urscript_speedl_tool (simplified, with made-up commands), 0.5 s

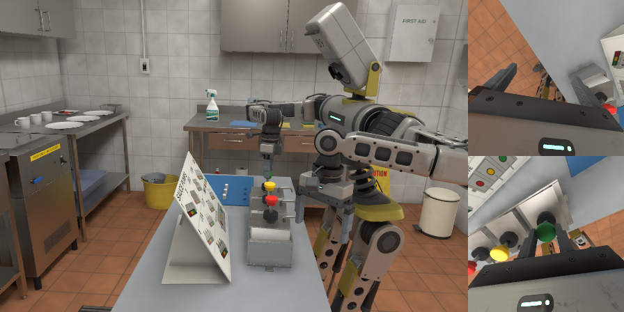R 137 411 1169, 0 100 0, 31 0 95, 36. L 210 375 696, -1 100 0, -67 0 74, 110. Base. Camera 607, 1 29 96, 100 -2 0

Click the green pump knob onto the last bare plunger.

right: speedl(in_tool([0.000, 0.000, 0.000, 0.00, 0.00, 0.00]), a=5)
right: rq_move(139)
left: speedl(in_tool([0.000, 0.000, 0.000, 0.00, 0.00, 0.00]), a=5)
left: rq_move(0)
set_base([0.000, 0.000, 0.000])
